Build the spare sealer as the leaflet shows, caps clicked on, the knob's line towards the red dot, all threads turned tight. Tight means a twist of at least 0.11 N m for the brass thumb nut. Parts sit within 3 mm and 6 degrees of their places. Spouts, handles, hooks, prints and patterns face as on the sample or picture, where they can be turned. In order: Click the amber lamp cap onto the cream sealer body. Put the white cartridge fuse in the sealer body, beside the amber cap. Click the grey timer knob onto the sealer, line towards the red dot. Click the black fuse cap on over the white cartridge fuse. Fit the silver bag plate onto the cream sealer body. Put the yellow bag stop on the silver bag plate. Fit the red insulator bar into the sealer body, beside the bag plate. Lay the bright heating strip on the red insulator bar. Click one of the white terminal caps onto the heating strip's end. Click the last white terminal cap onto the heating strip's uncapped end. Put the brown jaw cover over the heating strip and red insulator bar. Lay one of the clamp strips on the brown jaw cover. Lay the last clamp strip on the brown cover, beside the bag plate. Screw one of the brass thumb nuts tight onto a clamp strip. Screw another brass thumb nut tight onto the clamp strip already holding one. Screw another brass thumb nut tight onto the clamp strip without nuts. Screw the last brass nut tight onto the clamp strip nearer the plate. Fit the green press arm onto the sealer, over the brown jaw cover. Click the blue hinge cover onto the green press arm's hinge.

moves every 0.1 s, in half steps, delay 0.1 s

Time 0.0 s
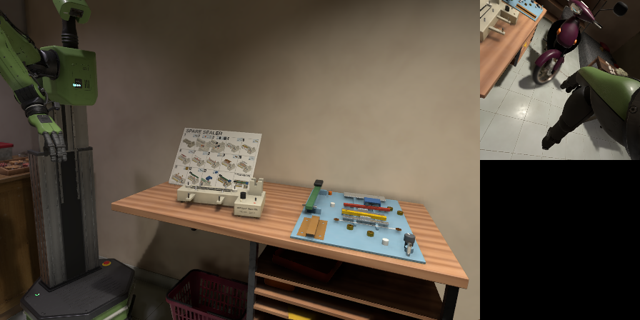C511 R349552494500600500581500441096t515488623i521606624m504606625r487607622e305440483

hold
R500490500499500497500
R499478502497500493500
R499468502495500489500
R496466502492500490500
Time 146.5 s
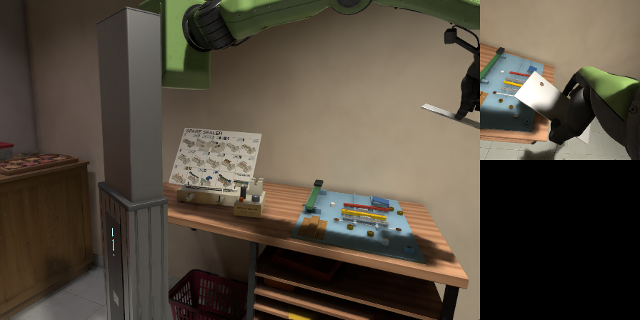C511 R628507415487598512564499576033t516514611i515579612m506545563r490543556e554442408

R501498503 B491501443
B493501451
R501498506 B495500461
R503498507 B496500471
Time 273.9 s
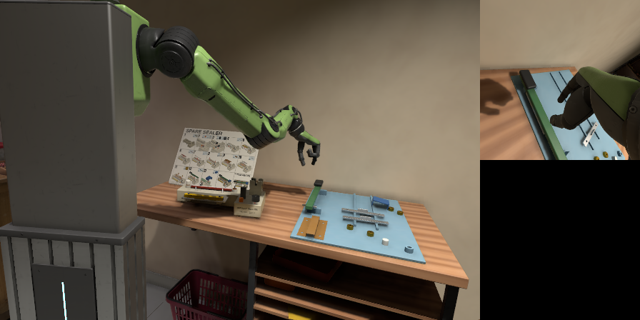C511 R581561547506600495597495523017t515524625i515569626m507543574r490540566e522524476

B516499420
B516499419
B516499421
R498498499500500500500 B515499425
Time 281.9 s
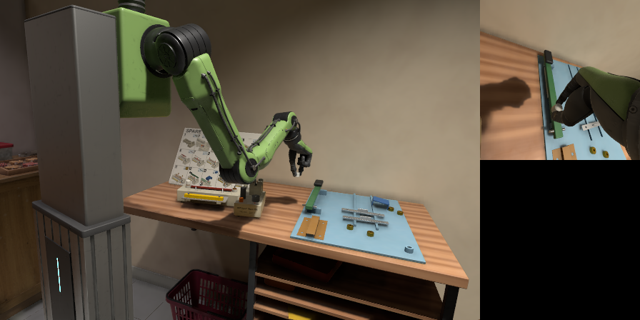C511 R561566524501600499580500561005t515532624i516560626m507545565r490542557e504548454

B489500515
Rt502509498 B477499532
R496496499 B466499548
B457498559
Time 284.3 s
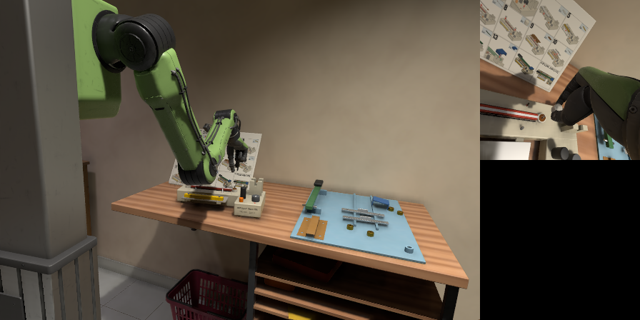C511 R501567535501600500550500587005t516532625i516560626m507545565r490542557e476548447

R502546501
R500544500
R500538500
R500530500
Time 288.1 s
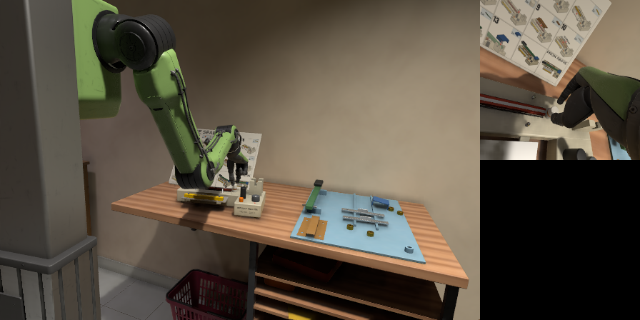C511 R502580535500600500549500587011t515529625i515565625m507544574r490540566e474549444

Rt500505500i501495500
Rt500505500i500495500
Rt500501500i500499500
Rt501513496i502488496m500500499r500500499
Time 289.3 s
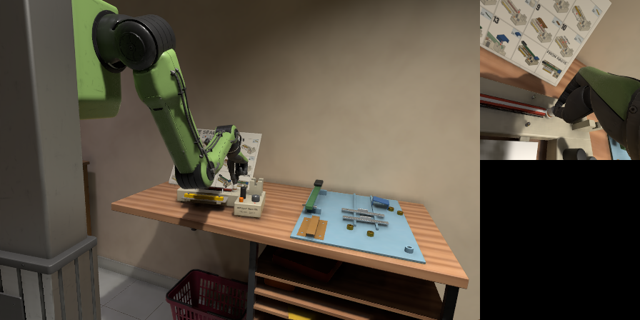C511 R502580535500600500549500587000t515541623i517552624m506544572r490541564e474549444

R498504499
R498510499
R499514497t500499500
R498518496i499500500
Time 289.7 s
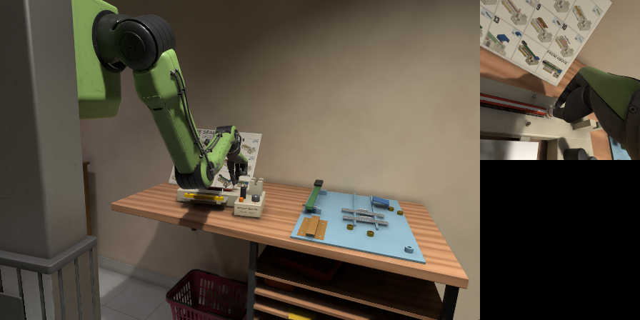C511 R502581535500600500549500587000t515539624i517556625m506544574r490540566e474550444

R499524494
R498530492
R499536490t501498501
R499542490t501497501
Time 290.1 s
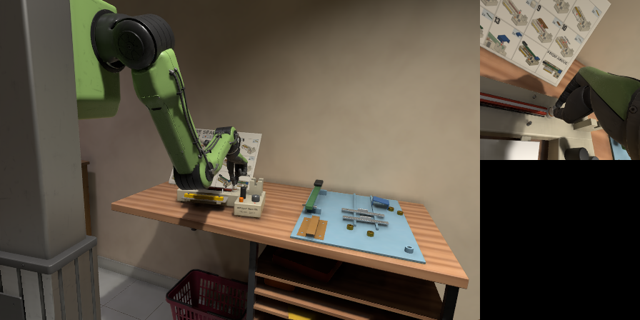C511 R502581535501600502549498587000t514539624i516557625m506544574r490540566e474550443

R499542490
R499542490
R499542490493500503500t502495502
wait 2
R502534497t502484502i498509501
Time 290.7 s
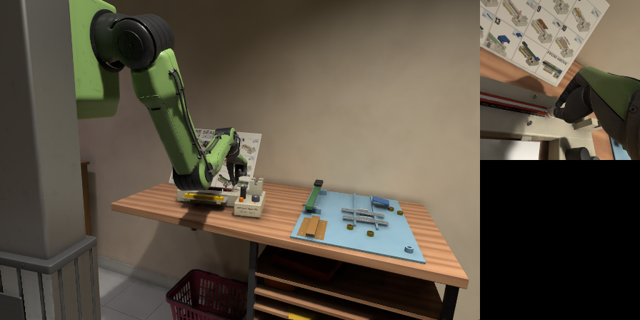C511 R502581535501600503548497587000t514540624i516557625m506544575r490540566e474550443

R504524501t502480501i498512500
R504512505t502478501i498514500
R504500505496502502500t502477502i499509500
R504490505t501490501i500501500
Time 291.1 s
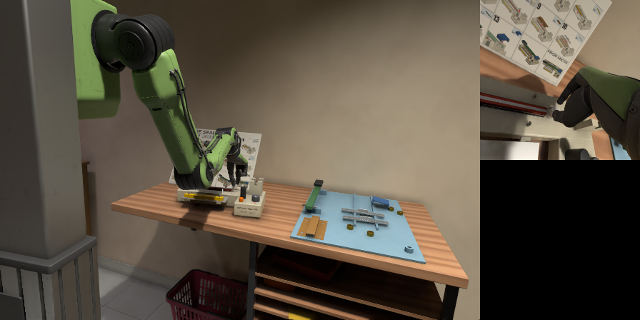C511 R502582535500600500549500587013t516527624i515567625m506544575r490540566e474550444

R500488500t499505500i500497500
Rt499510500
R500500500i500498500
hold
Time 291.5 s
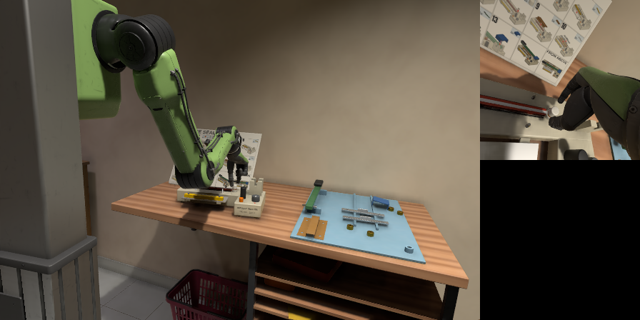C511 R502581536500600500549500587018t516523625i515568625m506544574r490540566e474549445

hold
R500500500
hold
R500502500t499505500i500495500
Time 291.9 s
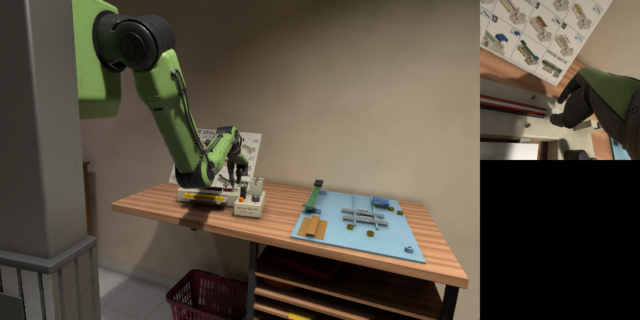C511 R502581536500600500549500587014t516526625i515567626m506544574r490540566e474549445

R498510499500498500500t500506500i501494500
R498518496t500506500i501494500
R496516495t500501500i501494500
R498508499t500501499i500494500
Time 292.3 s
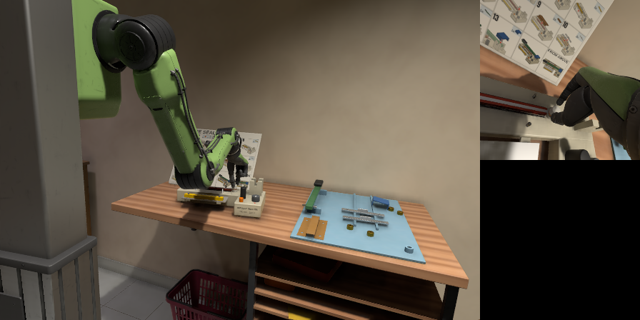C511 R502583535500600500549500587008t515530625i516562626m506544574r490540566e474550444

Rt500505499i500496499m500500499
Rt500506498m500500497r500501498
Rr500500497
Ri501496499m500500497r500500497
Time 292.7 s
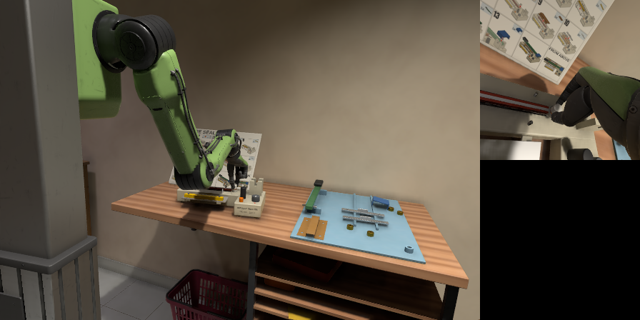C511 R502584535500600500549500587006t515531625i515560626m506544573r490540566e474550444

R499498502t501505499m500500497r500500498
R499496502r500501498
R500494500
R500494500
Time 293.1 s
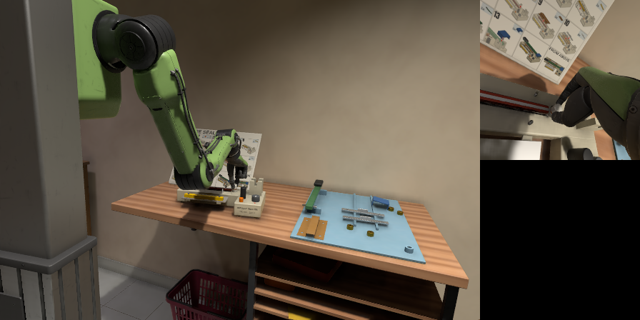C511 R502584535500600500549500587006t515531624i516561626m506544570r490541562e474550444

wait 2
Rt500502499i500498499
Rt500501500i500501500
R499496502t500499500i500502500
Rt500497500i500503500
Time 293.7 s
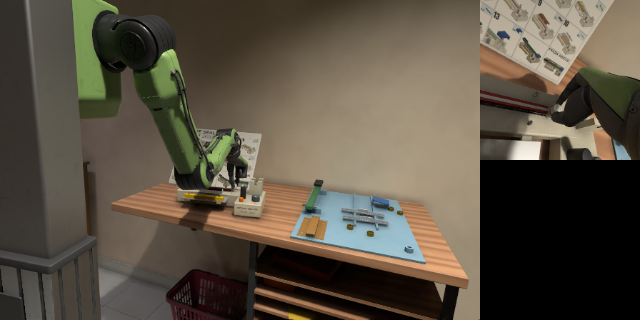C511 R502583535500600500549500587007t515531625i516561626m506544569r490541561e474550444

Rt500496500i499504500
Rt500496500i499506500m500500501r500500501
Rt500499500i499504500m500500502r500499503
Ri500501500m500499503r500499504
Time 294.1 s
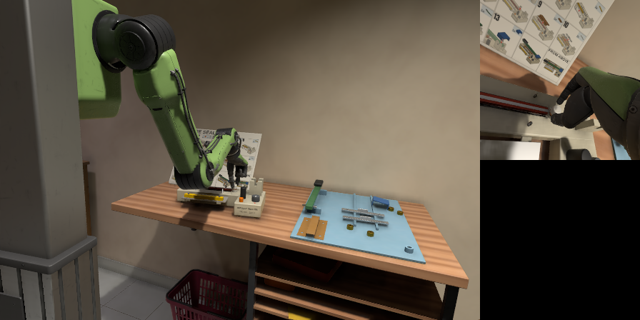C511 R502583535500600500549500587013t514527625i515565626m506544570r490541562e474550444

Rt501501500m500500503
hold
Rm500500502r500500501
hold
hold
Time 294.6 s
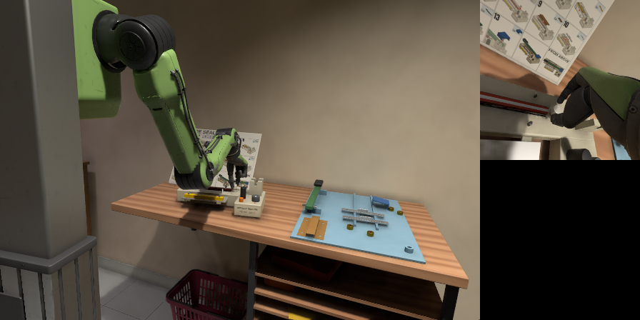C511 R502583535500600500549500587013t515527625i515567626m507543574r490540566e474550444

R500486500
R500472500
R500464500
R500468500500500500500
R500480500
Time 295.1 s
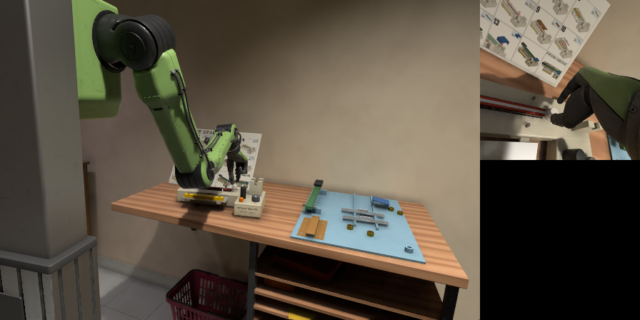C511 R502578535500600500549500587013t515527625i515567626m507543574r490540566e474549445

R500492500
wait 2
Rt500499500i500502500m500500501
Rt500491502i501511502m499501512
Rt500477502i503524502m498512533
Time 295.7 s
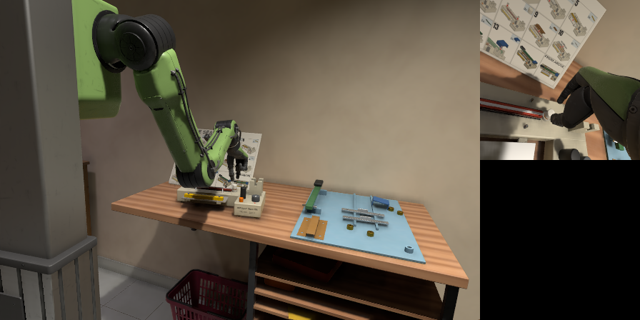C511 R502576535501600500549500587013t515527625i515567626m507543574r490540566e475549445

Rt500467499i506531499m497541546
Rt500470496i506527496m500554537
Ri505515496m502546517
Rt500492498m502528502
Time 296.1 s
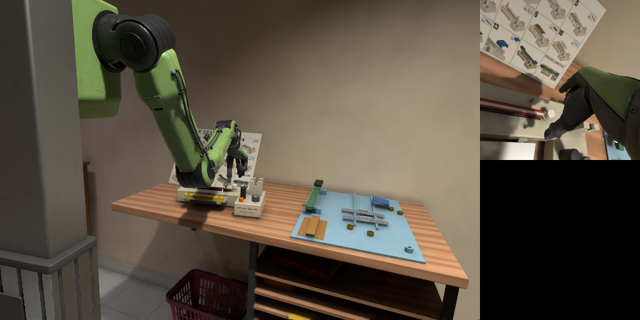C511 R502576535501600500549500587078t515496625i521599626m504578623r490540566e475549445

hold
hold
hold
hold
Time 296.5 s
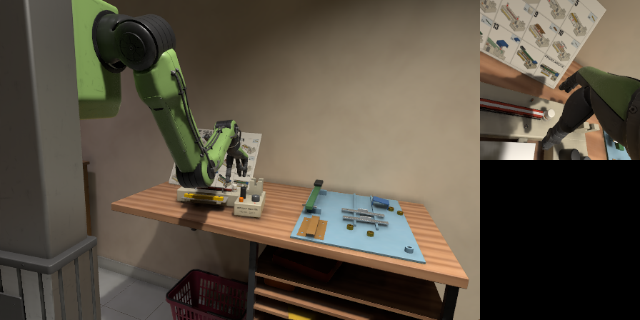C511 R502576535500600500549500587096t515488623i523601626m506606625r490540566e475549445

R506488480500506500500t500507501i501495499m500491500
R512476456499516502500t500511501i501491499m500487500
R522468426501526503500t500514501i501491500m500487501
R530468410499534504500t500513500i500489499m500487500
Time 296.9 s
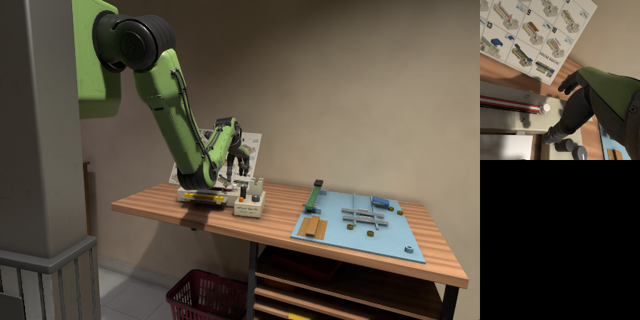C511 R503573530499600500555501583083t515497624i524594625m506596625r490540566e476550442

R545482403498542503500t500512500i500487500m500488500
R560498405495548504500t500513500i500488500m500488500
R573516414493552503500t500513500i500488500m500488500
R583526425493552500500t500510500i500495500m501495500
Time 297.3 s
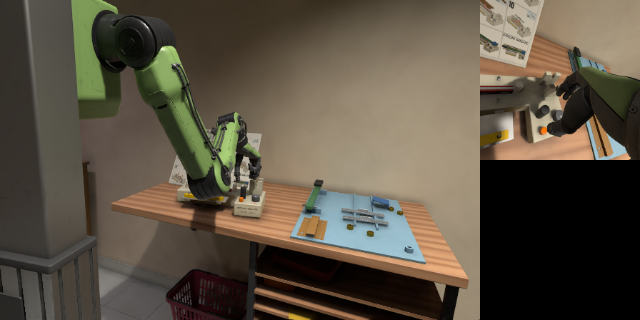C511 R513570510497600499578503562053t515512624i524580625m506581625r490540566e485550429

R587532430496554499500t500502500i500495500m501495500
R588532431497554498500t500502500m500497500
R588532428498556496500m500498500r500500499
R587532426499556494500t500503500i500498500m500498500r500500498
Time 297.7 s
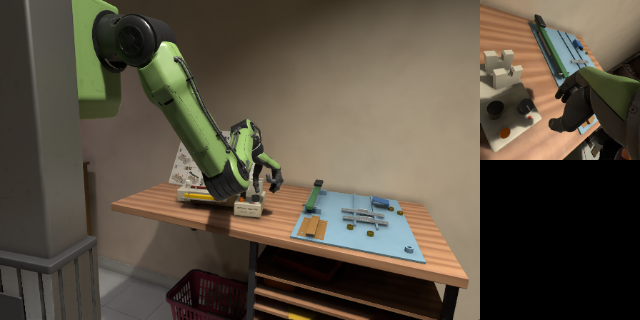C511 R531577495497600497596504528040t515518624i524574625m506574625r490540566e496546419

R587532426498554492500t500501500i500499500r500501500
R584530426498552492500t500501500i500501500m500499500r500500501
R579530430498550492500i500501500
R572526435499546490500m500501500
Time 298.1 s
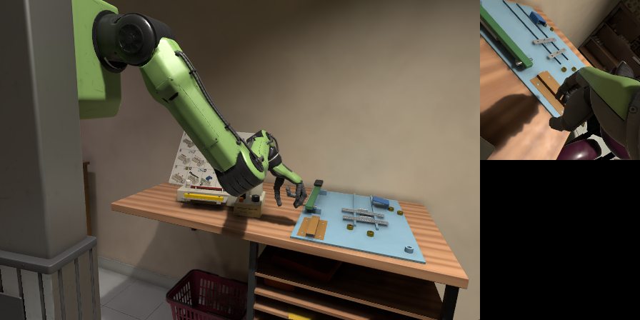C511 R548583480501600497599499490038t515520624i524573625m506573625r490540566e504541412

R560520446501538491500
R545514458500530493500
R523508477501518496500
R508500491
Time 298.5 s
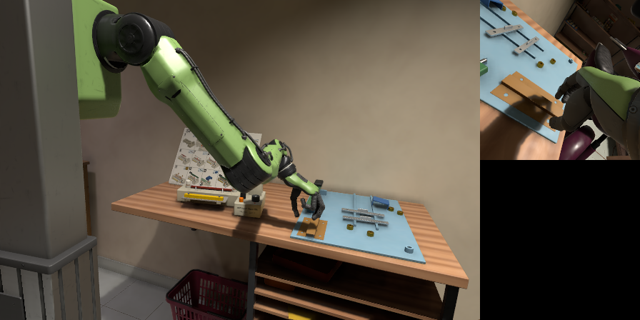C511 R559588470505600496593494465038t515520624i524573625m507574625r490540566e508538410

hold
hold
B501500499
B510500495
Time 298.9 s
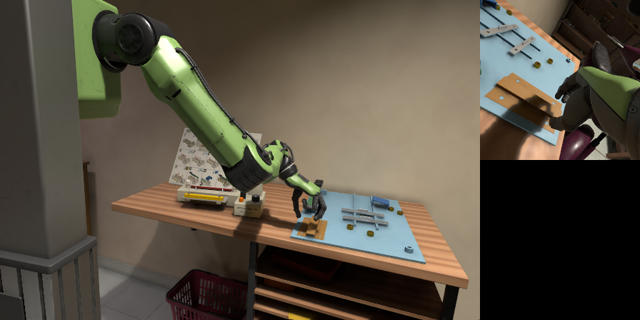C511 R560588470505600497593494464038t515520624i524573625m507574625r490540566e508537410

B523500489
B533500485
B531500485
B519500491
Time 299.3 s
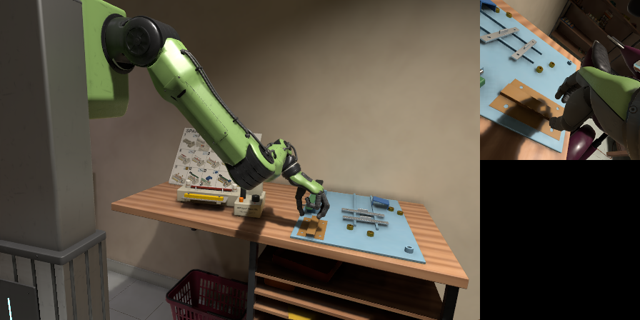C511 R564588474505600497592494461038t515520624i524573625m507574625r490540566e510537415

hold
hold
hold
hold
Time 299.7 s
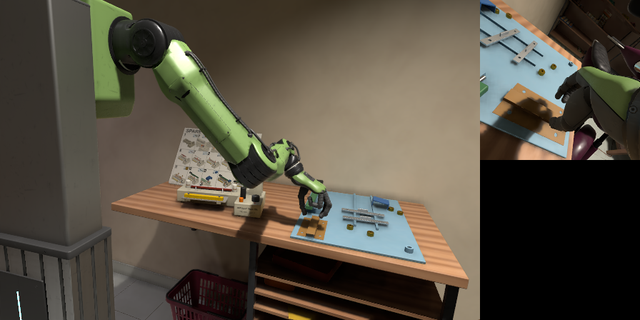C511 R565587475505600497591494460038t515520624i524573625m507574625r490540566e511537418

hold
hold
hold
hold
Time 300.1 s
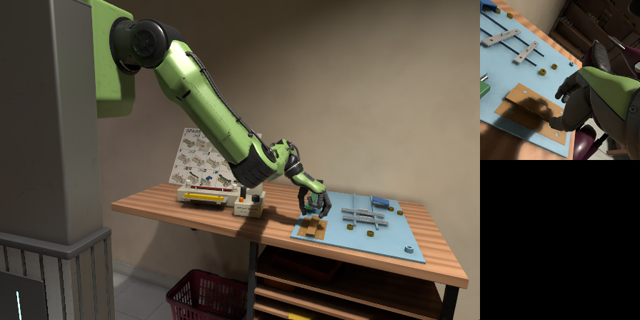C511 R566588476505600496592494460038t515520624i524573625m507574625r490540566e511537418

hold
hold
R508516510501498503500
R513530516504496505500
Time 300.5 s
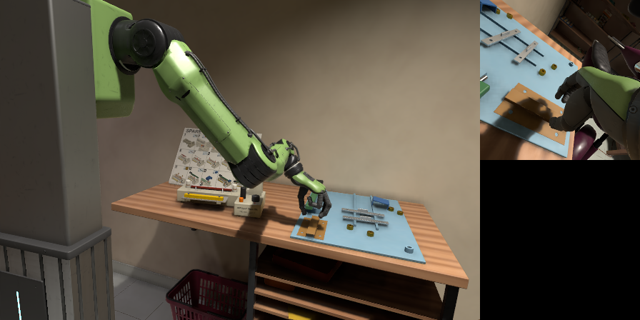C511 R566588476505600496592494460038t515520624i524573625m507574625r490540566e511537418

R514542519504494505500
R510544514504494505500
R506538509502498504500
R502528501502500504500
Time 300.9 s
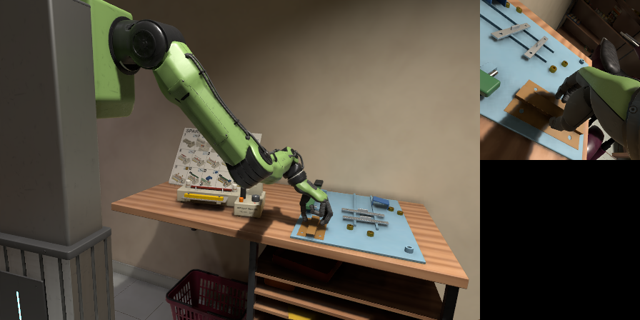C511 R568596479501600499593499464038t515520624i524573625m507574625r490540566e510539422

R500516500
hold
hold
hold
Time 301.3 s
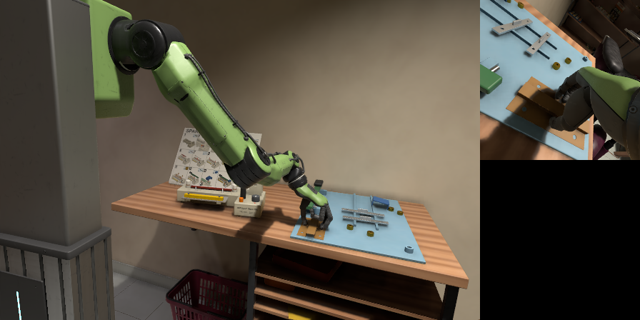C511 R568599479500600500593500463038t515520624i524573625m506574625r490540566e509539424

Rt500504500i500496500m500496500
Rt500505500i500495500m500495500
Ri500495500m500495500
Rt500505500i500495500m500495500
Rt500505500i500495500m500495500
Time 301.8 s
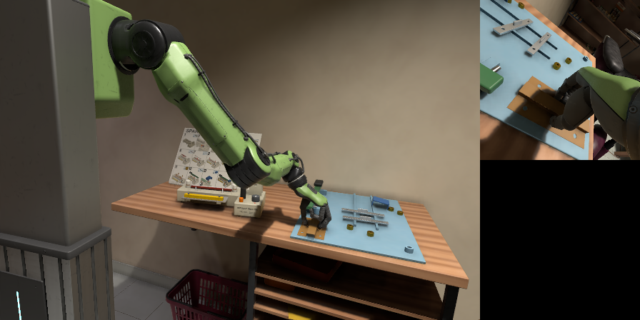C511 R568599480500600500593500464031t515523625i524568625m506569625r490540566e509540424

Rt501506500i500498500m500499500
Rt501506500i500501500m500501500
Rt500506500i500501500
Rt500506500
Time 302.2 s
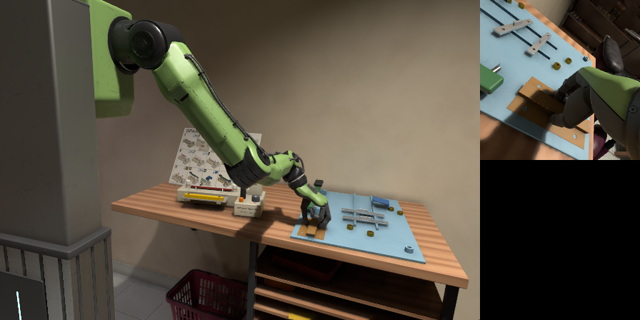C511 R568599480500600500593500464026t515527625i524568626m507568626r490540566e509540424

Rt500507500
Rt501508499
Rt501509499
Rt501506498i499496499m500497499
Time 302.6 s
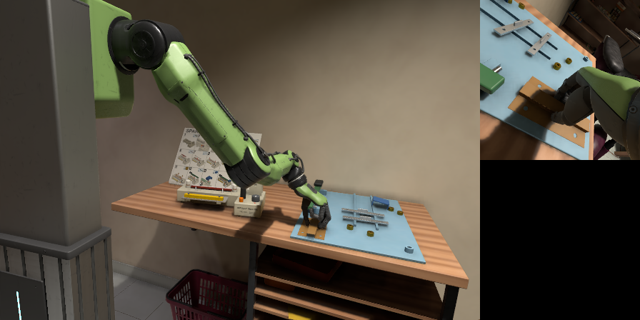C511 R568599480500600501593500464023t514531625i524569626m507569626r490540566e509540424

Rt501510497i499492498m500493498r500500498
Rt501515495i499490497m499491497r500500497
Rm499491497r500500497
Rr500500497
Rr500500497
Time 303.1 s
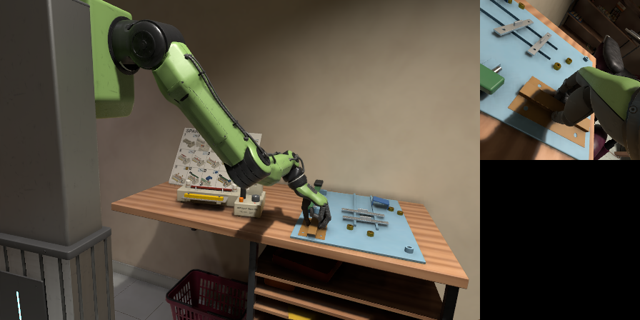C511 R568599480500600501593500464021t514531625i524567625m506568625r490540563e509540424

Rr500500497
hold
Rr500501497
R500498493498500499500
R499476497498500496500
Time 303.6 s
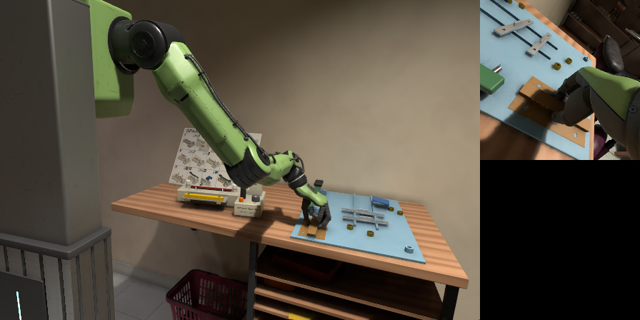C511 R568599480500600501593500464021t514531625i524567625m506568625r490541559e509540424

R496452499497496493500r500501498
R477442495498482489500
R455450485499470487500
R440460478502462487500
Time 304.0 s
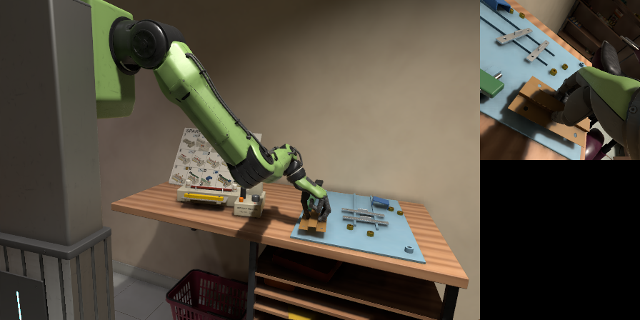C511 R567591480504600499595496468021t514531625i524567625m506568625r490542556e510538419

R438468478502460489500
R435476479503460492500
R436476482502458494500
R433476482502458497500
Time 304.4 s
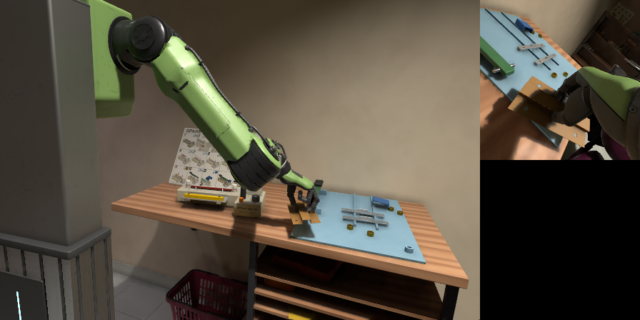C511 R555584475512599503599488495021t514531625i524567625m506568625r490542556e511533401

R433476482502458497500
R431476481500458500500
R433476482497460501500
R431476485496460502500
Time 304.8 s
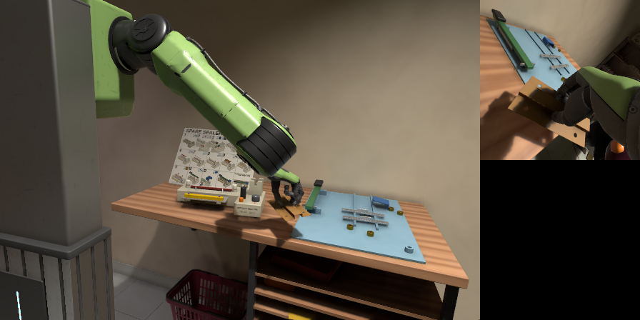C511 R541578471513599508596485525021t514531625i524567625m506568625r490542556e516521388

R428476486497458505500
R426478485494458506500
R425480487490460508500
R427482488490462508500
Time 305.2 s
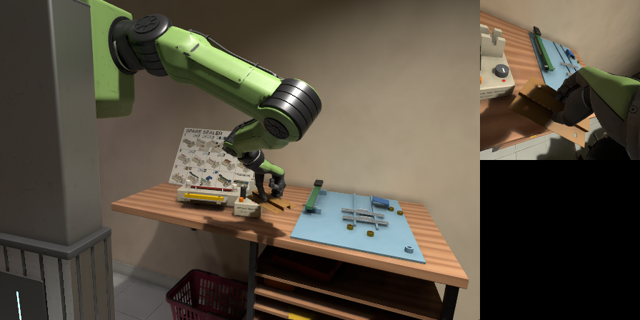C511 R526573469509599508584489553021t514531625i524567625m506568625r490542556e526503385

R430482490489464510500
R439484491490468508500
R452488493491476506500
R473494494495486504500
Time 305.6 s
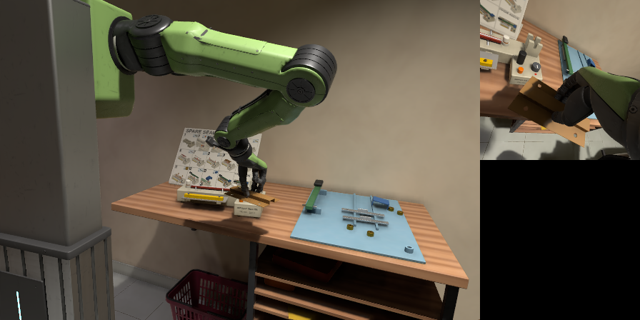C511 R512569466502600502568497573021t514531625i524567625m506568625r490542556e534488393

hold
hold
R500500500
B500500501
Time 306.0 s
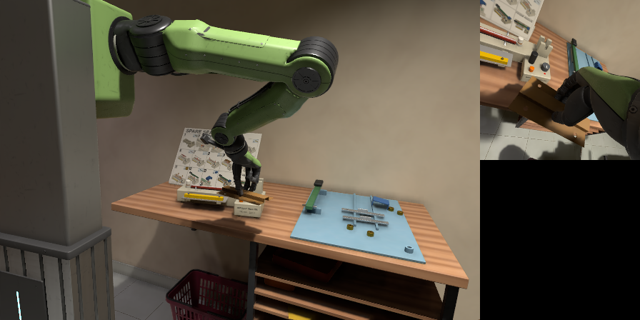C511 R508568466500600500564500577021t514531625i524567625m506568625r490542556e536484397

B504500508
B512500522
B521501538
B529501552
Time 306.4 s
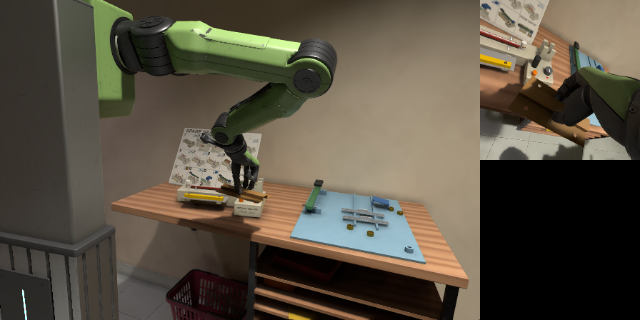C511 R507568472500600501560499580021t514531625i524567625m506568625r490542556e537484402

B535502562
R499500504 B539502569
B540503573
B539503573
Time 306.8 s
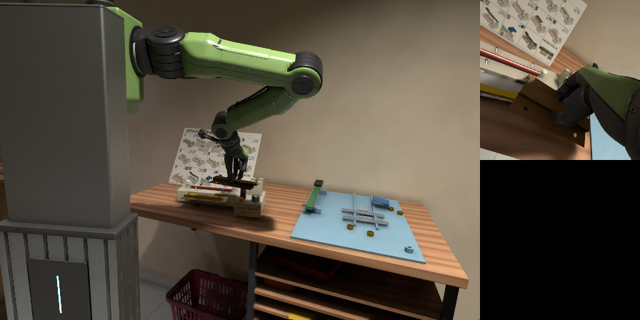C511 R499568504500600500545500589021t514531625i524567625m506568625r490542556e540484438

B537502568
B532502558
B526501548
B518501535
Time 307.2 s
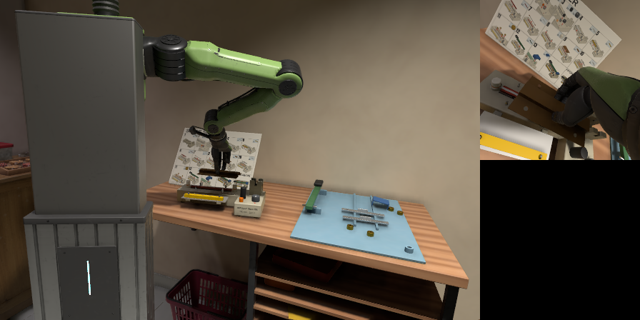C511 R484569534500600500527500596021t514531625i524567625m506568625r490542556e537484478

B510501518
hold
hold
hold
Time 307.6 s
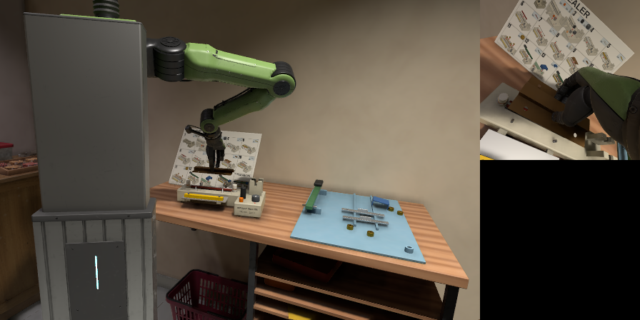C511 R479568541500600500523500597021t514531625i524567625m506568625r490542556e534484492

R500500500
hold
hold
hold
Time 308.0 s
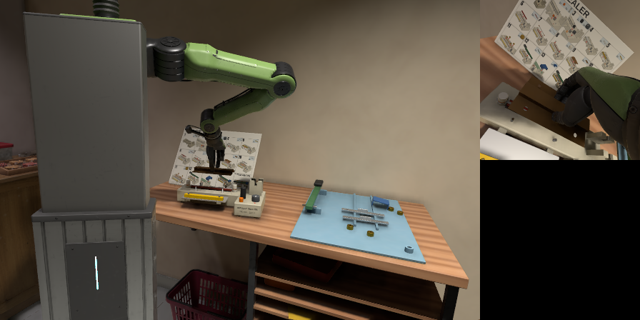C511 R480569541500600500523500597021t514531625i524567625m506568625r490542556e534484491

hold
R503504499501500498500
R504510498
R505514496501500498500
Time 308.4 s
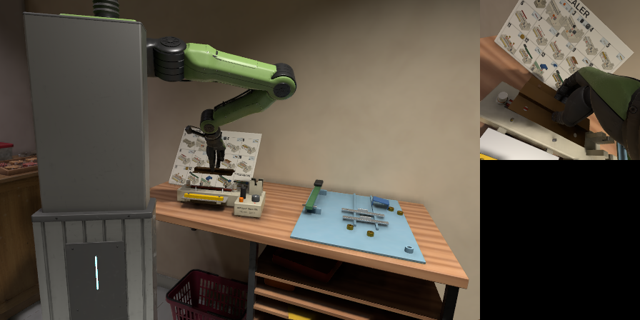C511 R480569541501600500523499597021t514531625i524567625m506568625r490542556e534485490

R501516496504500498500
R496520495
R491522496
R488522497
